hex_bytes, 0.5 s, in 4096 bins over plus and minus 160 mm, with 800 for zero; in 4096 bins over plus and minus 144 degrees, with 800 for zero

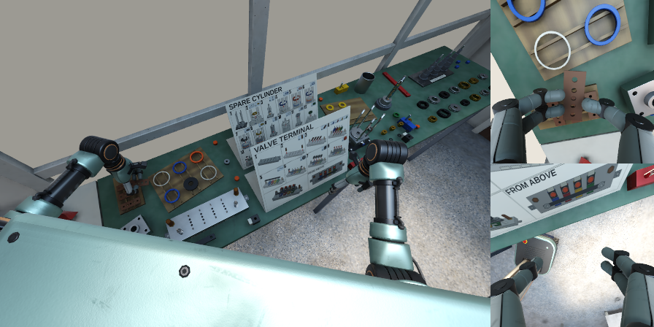R 365 665 283, 0 100 0, 98 0 19, 88, tips 0 -53 146, 12 52 147, -12 52 147. L -418 704 323, -1 100 1, 17 1 -98, 22, tips 0 21 129, 12 -17 131, -12 -18 130. Base. Camera 788, 0 86 51, 100 0 0

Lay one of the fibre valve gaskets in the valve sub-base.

7FF8048028008008004CE800800800800800800800800800D5BC287C37FE803A3AF1C800800800800800800800800800800800800
